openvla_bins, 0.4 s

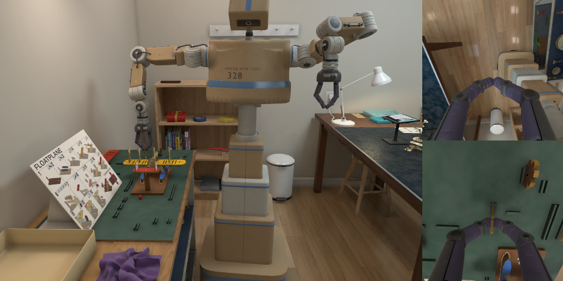R -362 43 1749, 1 95 32, 100 0 -2, 0, tips 0 -8 145, 0 6 146. L 469 -144 1304, 1 95 31, -99 -3 12, 0, tips 0 9 145, 0 -5 146. Base. Camera 667, -1 -95 -31

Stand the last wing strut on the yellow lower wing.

136 115 116 128 128 128 0 128 129 128 128 127 126 128 128 128 128 128 128 0 128 128 128 128 128 128 128 128 128
